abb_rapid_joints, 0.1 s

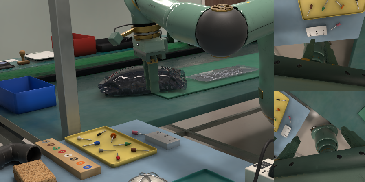R joints 119 16 -92 94 -110 111 -136, 475 -22 243, 0 0 -100, -3 -100 0, 110. L joints 89 48 -73 113 133 -126 -52, 459 210 147, -6 -2 -100, 33 -94 0, 25. Torso joints 251. Camera 413 1291 418, 8 -96 -25, -100 -6 -6
T_ROB_R: MoveAbsJ [118.6,15.6,-92.5,93.7,-109.6,111.1,-136.2], vmax, fine, tool0;
T_ROB_R: g_MoveTo 110.0;
T_ROB_L: MoveAbsJ [88.8,47.9,-72.8,113.2,132.8,-125.7,-52.3], vmax, fine, tool0;
T_ROB_L: g_MoveTo 24.6;
Set_torso [250.7];

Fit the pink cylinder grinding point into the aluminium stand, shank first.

T_ROB_L: MoveAbsJ [84.6,42.0,-71.3,108.0,130.3,-128.2,-66.4], vmax, fine, tool0;
